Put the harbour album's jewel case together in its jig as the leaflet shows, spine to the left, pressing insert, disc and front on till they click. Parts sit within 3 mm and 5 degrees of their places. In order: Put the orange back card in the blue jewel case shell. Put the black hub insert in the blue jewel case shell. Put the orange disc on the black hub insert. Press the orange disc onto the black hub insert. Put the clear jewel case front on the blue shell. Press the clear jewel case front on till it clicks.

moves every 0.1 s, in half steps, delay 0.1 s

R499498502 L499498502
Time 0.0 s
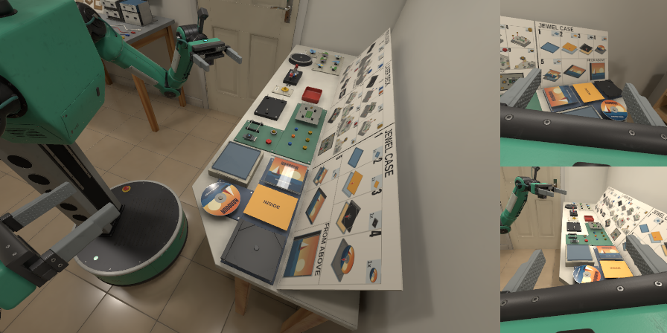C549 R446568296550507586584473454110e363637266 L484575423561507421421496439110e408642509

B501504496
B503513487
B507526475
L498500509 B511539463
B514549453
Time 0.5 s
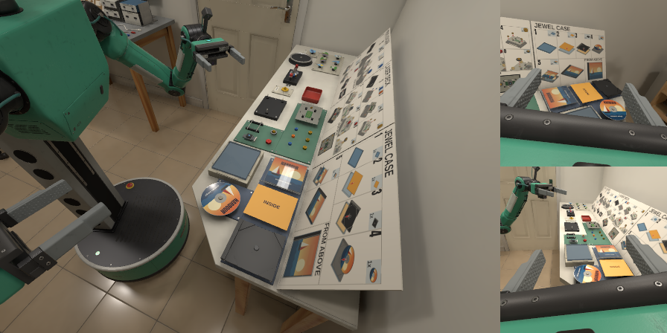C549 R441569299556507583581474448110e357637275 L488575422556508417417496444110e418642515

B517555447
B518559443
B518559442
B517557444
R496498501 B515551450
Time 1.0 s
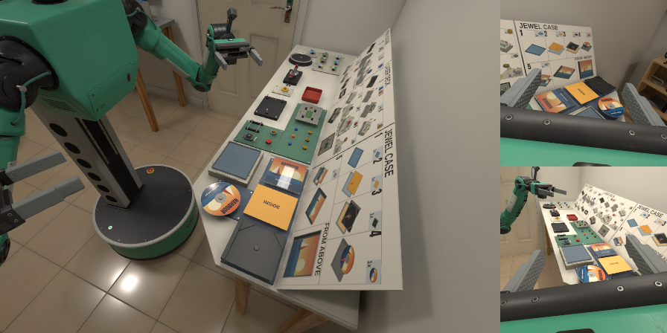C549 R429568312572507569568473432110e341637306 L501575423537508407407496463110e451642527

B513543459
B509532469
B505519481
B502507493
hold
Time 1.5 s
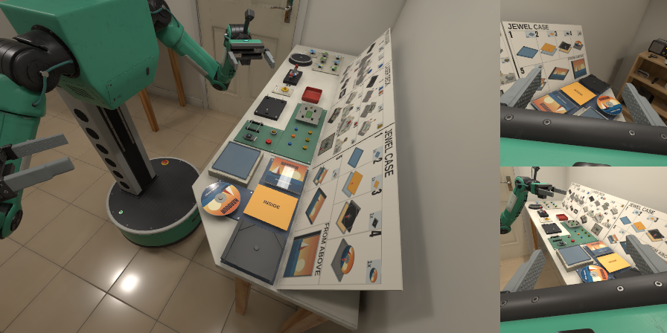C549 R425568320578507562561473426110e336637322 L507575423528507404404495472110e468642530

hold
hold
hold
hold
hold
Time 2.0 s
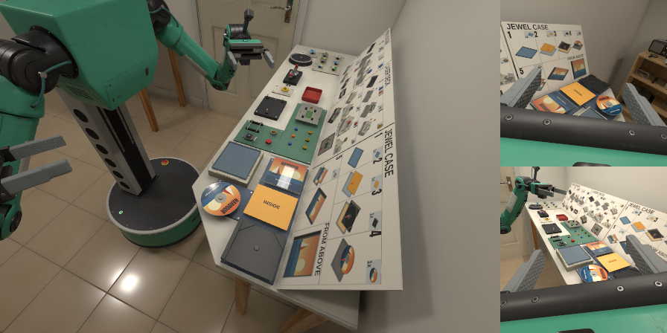C549 R425568319578507562561473426110e337637321 L507575422528508404404496472110e468642530

hold
R516506504499500502460 L497504490505500496460
R540516508496500507460 L497512474512500492460
R567530510493498512460 L495522454522500488460
R586540511490498515460 L496530439527498484460
R594544511490498517460 L493532431530498481460
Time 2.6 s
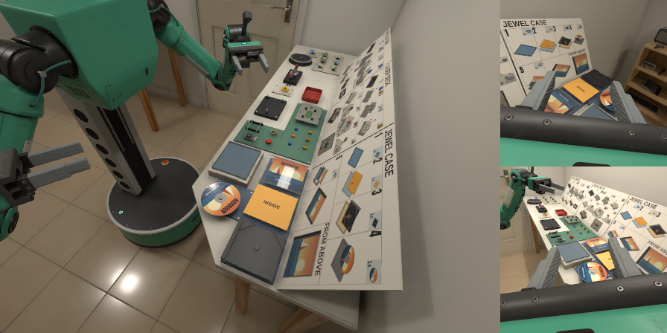C549 R436573320577514563564475427047e339633316 L506579415529517406404506472056e474639524

R595544513490500517463 L491532432532500481478
R595542513488500518500 L492532434533500483500
R597542514488500518500 L494532435533500483500
R597544513489500520500 L494532433532500481500
R597544513489500520500 L494532433532498481500
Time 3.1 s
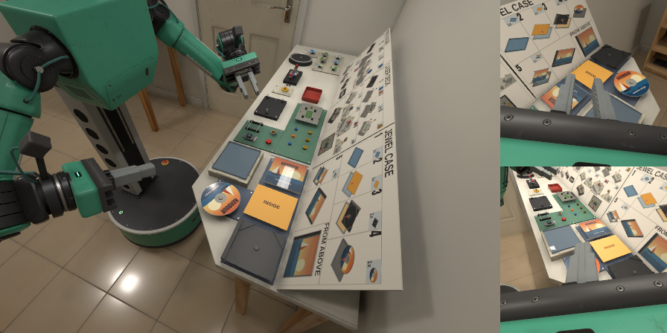C549 R462586323572533562569479431000e351621304 L505588396535538414408530476024e484631508

R597542513488500518500e590480481 L493532436531498483500
R597542513488498518500 L493530436531500483500
R597542514490498517500 L494530435532500481500
R597542513490500517500 L494530435532500481500
R597542513488500518500 L494530435531498483500
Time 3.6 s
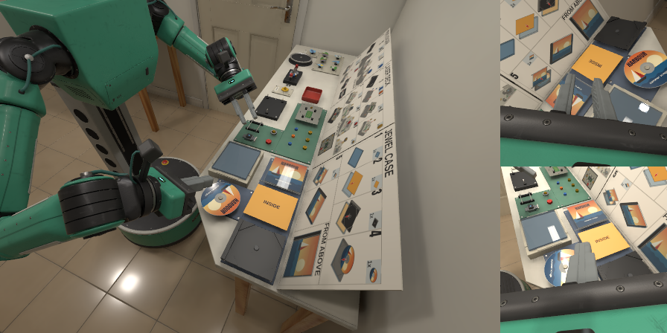C549 R489598326564550559573485434000e376617302 L504598377544555429415551487024e490621488

R597542514488500518500 L493528436531498483500e513450428
R597542514488498518500 L493528436530500481500e524426435
R597542513488498518500 L495528437532500481500e526408437
R597540513488500518500 L496528441532500481500e519404433
R595542515488500518500 L497530443531500483500e508408431
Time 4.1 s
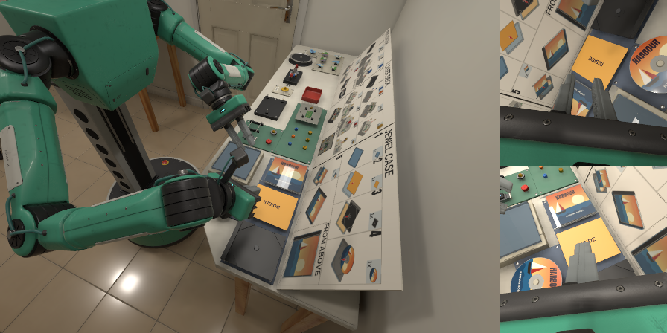C549 R515610329553565554577491436000e404612309 L504606359555565448425567504024e495601470

R592548516488500518500 L503538451531500483500e501412435
R581554517487498520500 L508542462529500484500e491426438
R559558517489498520500 L513542478525500485500e487454454
R536556517490500515500 L513538488520500488500e488466464
R516546514491500511500 L509528495514500492500e491476475
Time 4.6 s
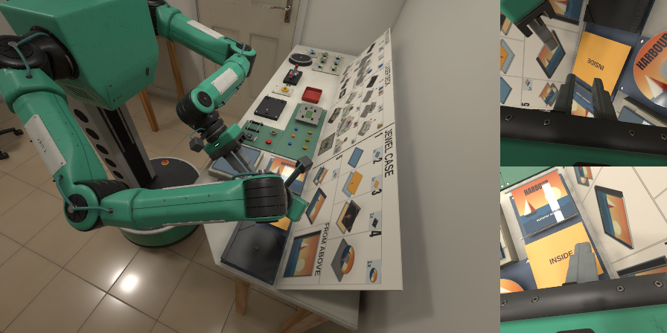C549 R535625332539579548578499438000e425605319 L507618348566567466436574522024e494584455

R507526509494500508500 L504516499509500495500e494484485
R500510506 L501506502e495494491
Le499498498
R499500502
hold
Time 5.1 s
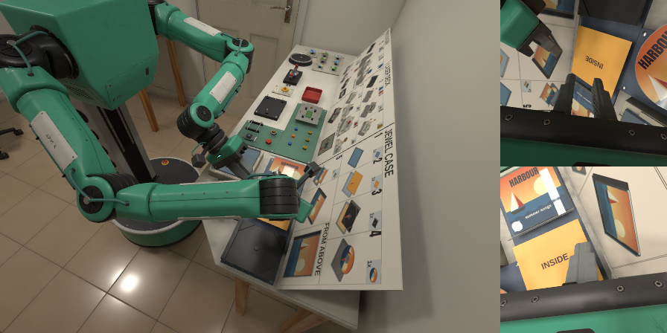C549 R537631334535582545578500438000e427605321 L508621347568567470438574527024e493581454

hold
hold
R497494505
L497496505
R497496505
hold
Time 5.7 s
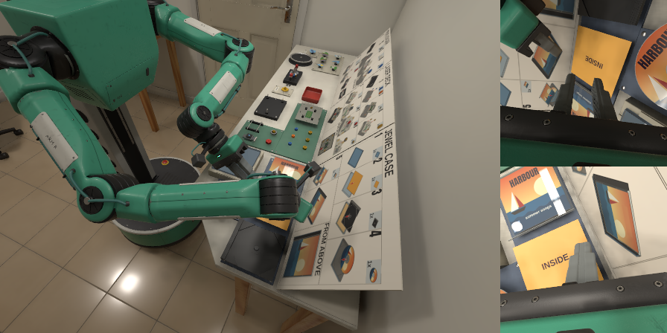C549 R537630334535582545578500438000e427605321 L508621348568567470438574527024e493581454

hold
hold
R503530497500502500500 L503506503
R508560492 L508516506
R507556494500502500500 L508518506
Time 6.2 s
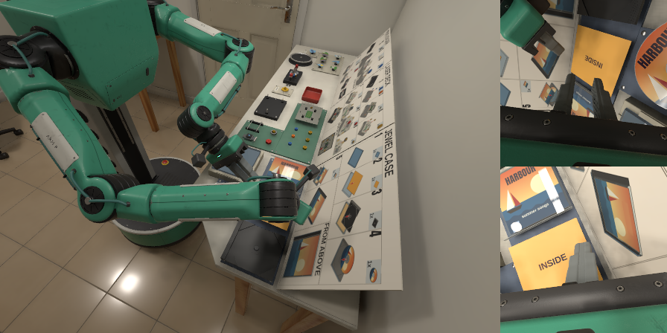C549 R538637333536582545578501437000e427607322 L509623348568567470438574527024e493582454

R502530499 L505514505499500498500
R499516504
R497512505
R499510502
R499508502
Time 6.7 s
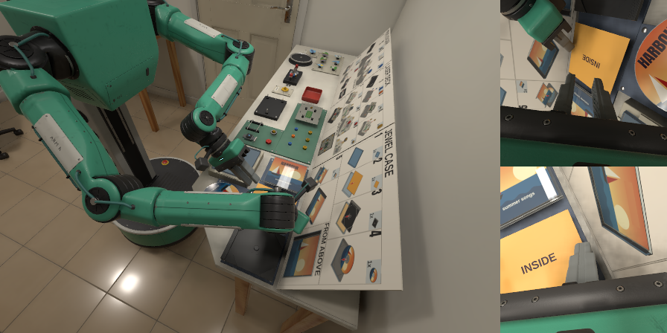C549 R538643333536582545578500437000e427609323 L509625348568567470439575526024e493583455

R499506502
R499504502
R499502502
hold
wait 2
L508506498498500494500
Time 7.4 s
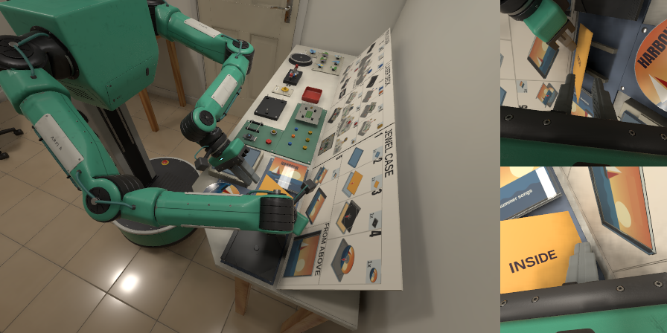C549 R538644333536582545578500437000e427609324 L509625348568567470439575526024e493583455

L517512493497500488500e495494491
L520518490496500485500e495486489
L523518492494500485500e496478487
L517516495495500489500e497482488
L513508496496500493500e496490493
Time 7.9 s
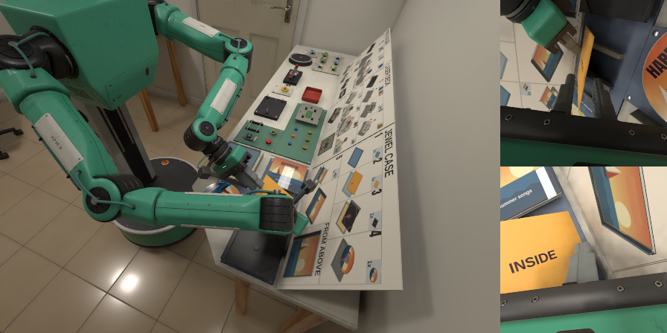C549 R538644333536582545578500437000e427610324 L514629346575558468447582524024e492579452

Le496496495
hold
hold
L501498502500500500476
hold
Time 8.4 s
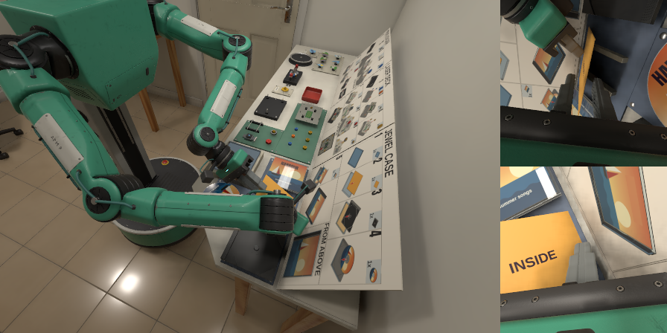C549 R539644333536582545578500437000e427609324 L516630345576556468449583523023e492578452

hold
hold
R497498503 L497494505
R496480501 L490482509500502500500
R493460498498500501524 L481468514501504502500
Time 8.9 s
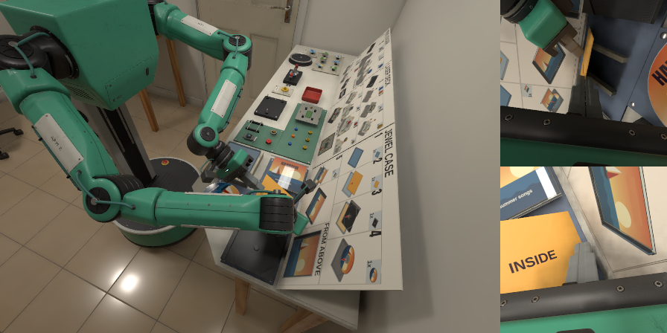C549 R538643332536582545578501437000e427609323 L515629346576556467449583523000e493577452

R477442484498496499500 L480456524504514505500
R455440467498490501500e483486476 L484452533507524510500
R440458450498488501500 L496456537508528514500
R433480444499486502500 L499466534508532514500
R430494441499484502500 L501472535510534512500
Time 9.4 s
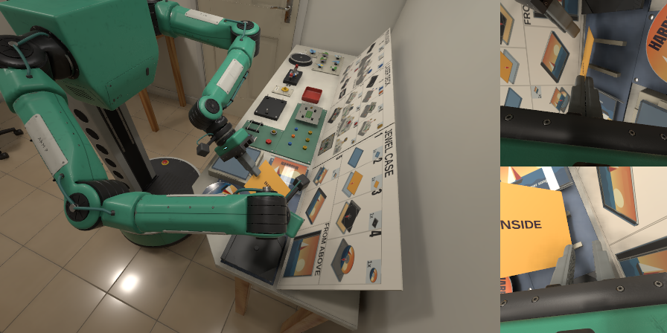C549 R527632322532583546582500443024e419606315 L512619353562565456448576539000e500569466

R433496444498484501500 L498476538509534510500
R442498454498488501500 L494480539507534509500
R452496463499490502500 L490486540506536507500
R469498478 L489490542505536505500
R482498486500496500500 L487492543505536505500
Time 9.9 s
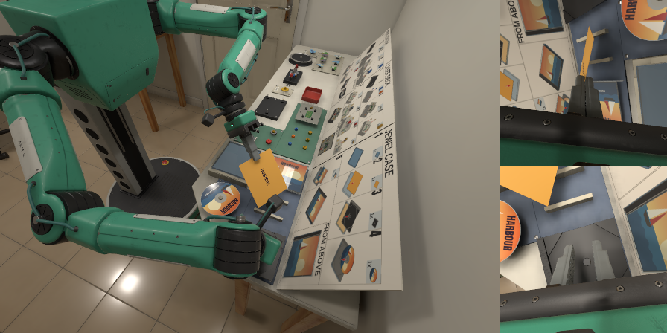C549 R513632310526584548588500452024e410605308 L510614363541572444459569560000e506564485

R491498496 L487492543505536505500
L487494543503536503500
L487496543499536502500
R499498502 L487500543496536501500
L487502543492534502500
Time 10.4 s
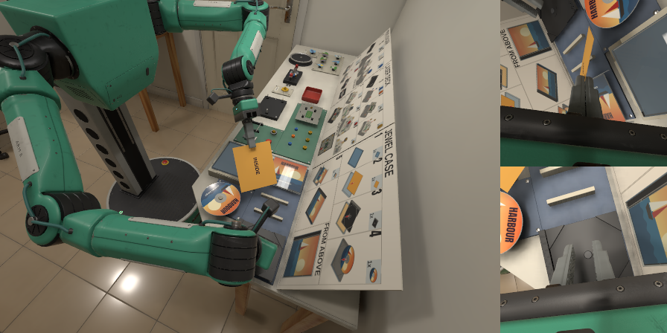C549 R512632309526584548588500453024e410605308 L507614374518574435480567571000e508563502

L487506543488534501500
L489508542485534500500e499522563
L488508541484532500500
L488508539484532500500
L488510541484532500500
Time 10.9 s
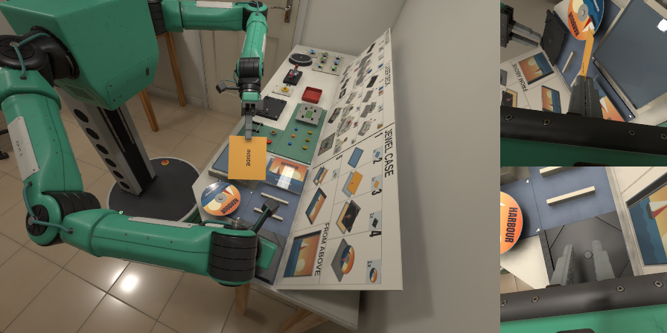C549 R512632309526584548588500453024e410605308 L503616385496564424500576565000e507570519

L490510540484532500500
L490510538484532500500
L489510534484532500500
L490508532485528500500
L492504523489520499500
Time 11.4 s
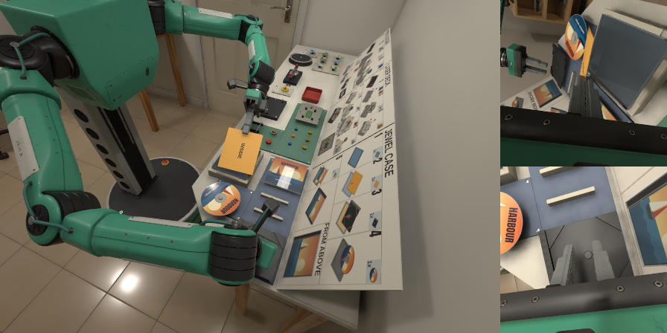C549 R512632309526584548588500453024e410605308 L501619394472553420516585550000e502586530

L494500514494512500500
L496500507496506501500
hold
hold
hold
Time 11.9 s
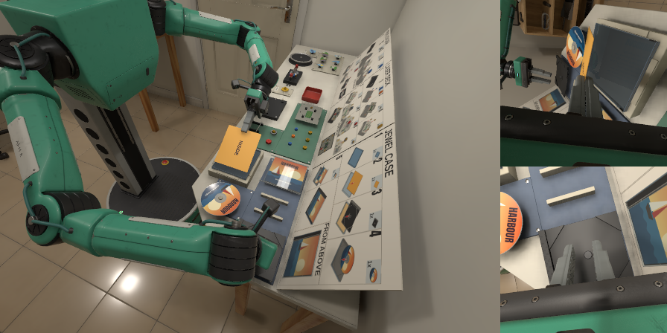C549 R512632309526584548588500453024e410605308 L500619396468550420518587546000e501590532

hold
hold
L498498499
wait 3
R498516501 L496512501
R498534499 L494526500499502498500
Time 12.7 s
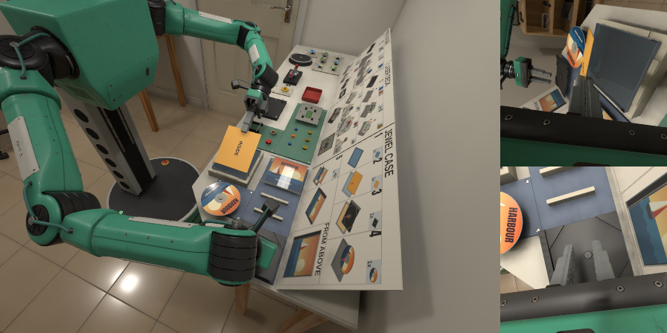C549 R512632309526584548588500453024e409605308 L500619396468550420518587546000e501590531

R498538501 L493530498
R500530500 L495522497
R499520502 L495516497
R497512503 L495510495
R499506502 L496506495e504496491
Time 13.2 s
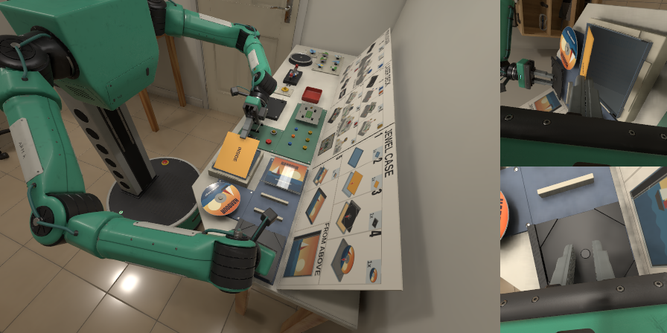C549 R512641309526584548588500453024e409608309 L499626395467550420519587546000e500594530

Le502498493
R499500502
hold
R498498501
R498498501500500500486 L498500499502500499512
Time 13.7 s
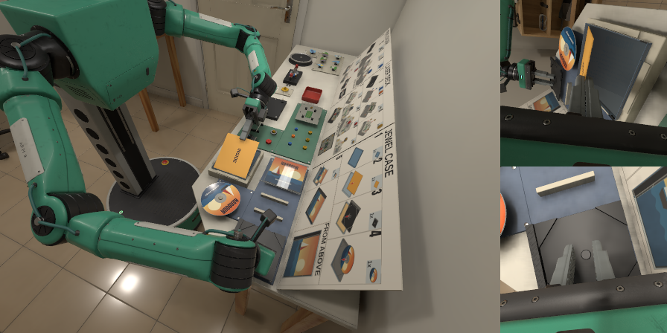C549 R512642309526584548588500453024e409608309 L499626394467550420519587546000e501593530

R498498501
hold
L498498501
R499494502 L499500502501500498500
R499478502 L500512508513500494500
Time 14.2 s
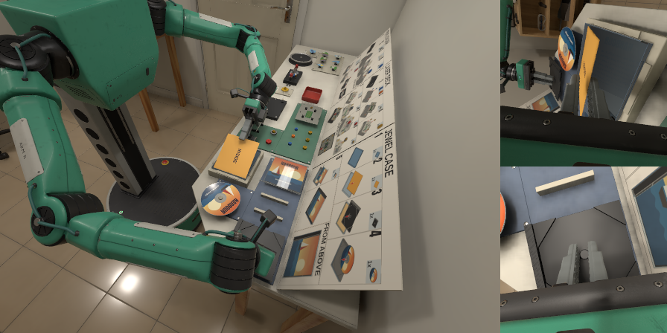C549 R512642309526584548588500453013e409608309 L499627394467551420519586547012e501593529

R497458505500502500500 L502524516526500489500
R489448522500514500500 L505530519533500485500
R482452540500526500500e466518491 L505530519535500484500
R477470550500532500500 L504526515534500487500
R476488556500536500500 L504520513530500488500
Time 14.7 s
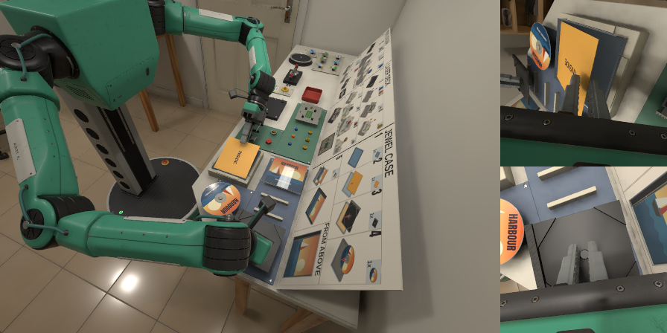C549 R510632314532584544582500442013e402610306 L500634398474572436528569567012e505581523

R476498556500538500500 L503516512524500489500
R477498558500538500500 L503510510517500493500
R475498559502538499500 L503502510
R475498559502538499500 L503490512502498499512e501490502
R475498559500538500500 L506472523500496500500e498478523
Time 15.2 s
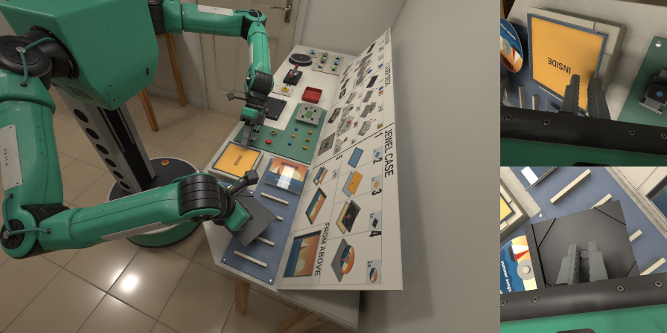C549 R503632329545584530556500417013e390616305 L502637400479583448531556577012e506575520

R474498557501538502500 L512458534498492499500
R474498557500538500500 L513462540496480499500
R477498558500538500500 L513474540496470501500
R476496556500538500500 L513484538494466502500
R474498557501538502500 L512488536494464500500
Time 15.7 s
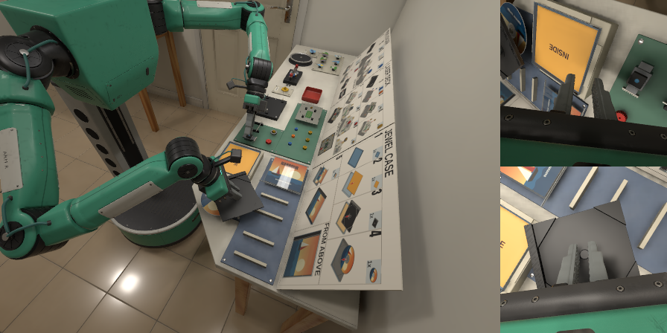C549 R497631344553584513524500403013e387621307 L505629409489582443518558580024e503569533

R472498557500538500500 L510490535494464500500
R474498557500538500500 L510490535494464500500
R474498557500538500500 L510488535494464502500
R474498557500538500500e540522532 L512488534494464502500e486494533
R472498557501538502500e545502521 L510490528496470499500
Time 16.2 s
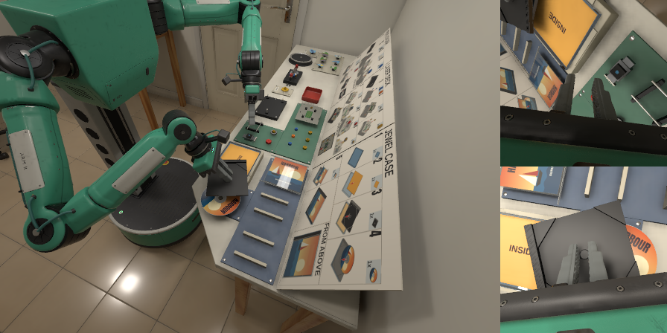C549 R490631360554584493488500401013e395628315 L508627418509578438490562578024e499567544

R472498557501538502500e553484512 L506492523496476499500
R475498553500536500500e554482514 L503496518498482501500
R476500548500532500500e551488521 L501498512498490501500
R481498536500522500500e540490516 L499498504500496500500
R487498522500514500500e527492509 L498498501
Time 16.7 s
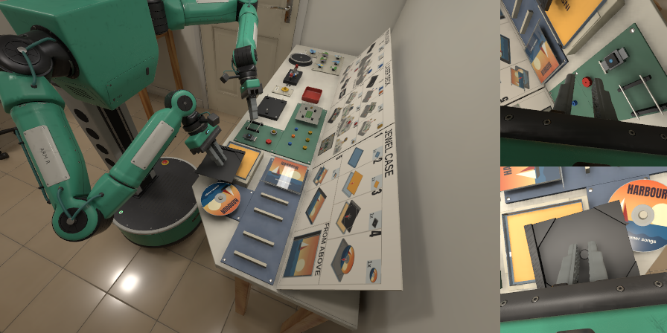C549 R484631374549584476457500410013e407625319 L510625423520576438477565573024e497568548

Re514496504
R497498503
R498498501
hold
R498498499500502500500
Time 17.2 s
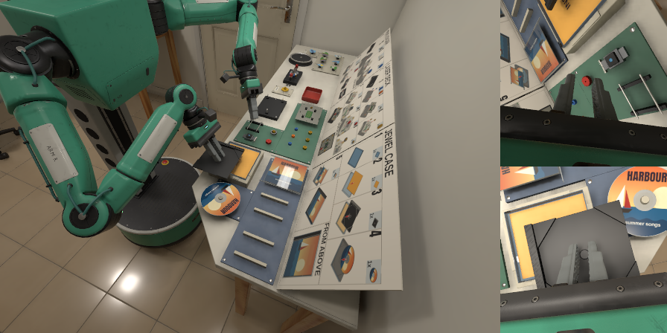C549 R483631376548584474453500412013e409624320 L510625423520577439477564573024e497568548

hold
R505502505e508490498
R517506510501500502500e520476497
R533510516499500504500e537464500
R548514524497500505500e553454504
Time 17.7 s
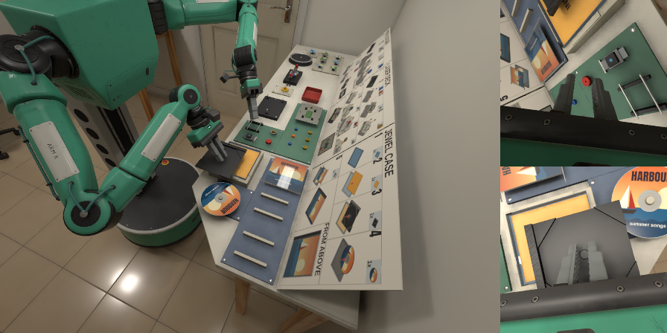C549 R487633377547584474452499412013e414620320 L510625423520577439477564573024e497568548

R551514525497498505500e554452508
R541510520e543458507
R525508514501500502500e530466502
R508508506e514476498
R502506501e505482495
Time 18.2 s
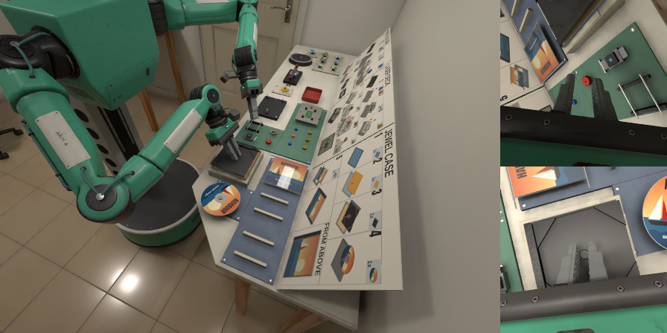C549 R496636382544585472453496412013e424610321 L510625423520577439477564573024e497568548

R502504501e505484495
R505502503e510484497
R505500503e510482497
R502500501e505484495
R501500502501500496500e500486492
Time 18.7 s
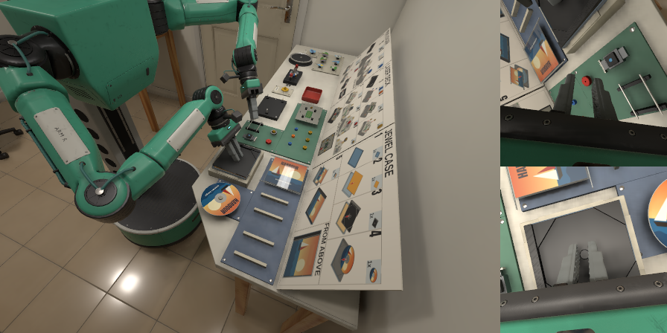C549 R498637382544585472453496412013e425605320 L510625423520577439477564573024e497568548

R500502500502500493500e497486488
R498504501504500493500e494486487
R496504499
R496502499501500496500
R496502499
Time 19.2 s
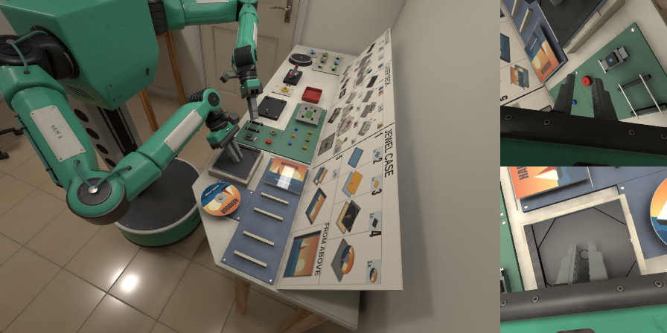C549 R497639382548584474452500412013e424603317 L510625423520577439477564573024e497568548

hold
hold
R498500501500500500505
hold
hold
hold
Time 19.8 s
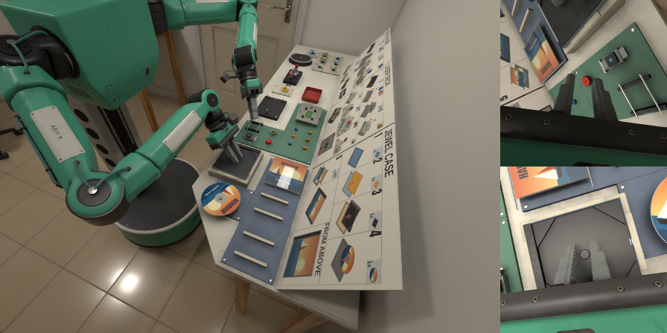C549 R497639382548583474452500412018e424603317 L510625423520577439477564573024e497568548

hold
R498506499
R499514498
R499520498
R499528498
R499532498
R499534498
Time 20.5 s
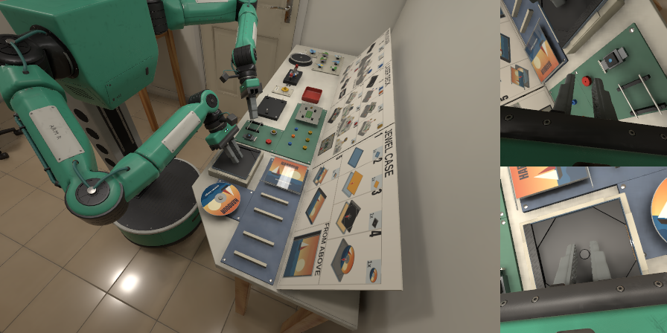C549 R497639382550583473452501412018e424604317 L510625423520577439478564573024e497568548

R499536498
hold
hold
R499516498
R499492496502498506540
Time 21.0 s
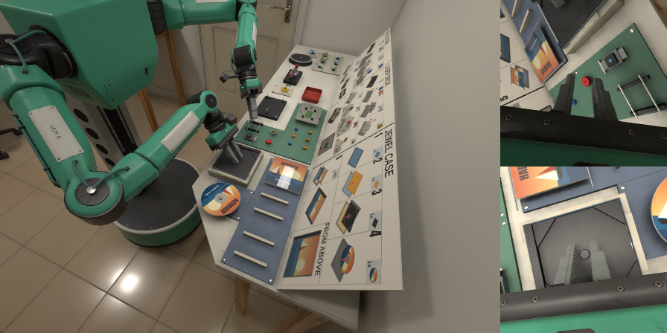C549 R497639382550582473452500412018e424604317 L510626423520577439477564573024e497568548

R493456483501496504540e497468482
R483422467501494502540 L493494498500498500500
R469430442502490499531 L482496486498494499500
R462458417501484498500 L472502466497488497500
R461476403499482498500 L457506441497480497500
